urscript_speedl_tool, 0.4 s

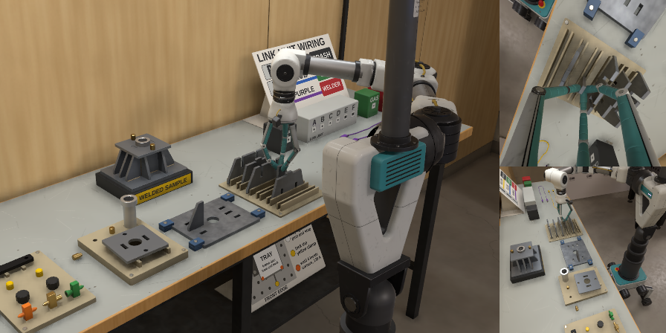R 107 795 1637, 0 100 0, -70 0 71, 3, tips 0 -11 198, 5 4 197, -4 4 198. Base. Camera 868, 1 44 90, 100 -2 0

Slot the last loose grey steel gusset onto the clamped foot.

speedl(in_tool([-0.001, 0.001, -0.025, 0.00, 0.00, 0.00]), a=5)
rq_move(239)
set_thumb([0.000, 0.000, 0.000])
set_index([0.003, -0.004, 0.000])
set_middle([-0.006, -0.005, 0.001])
set_base([0.000, 0.000, 0.000])
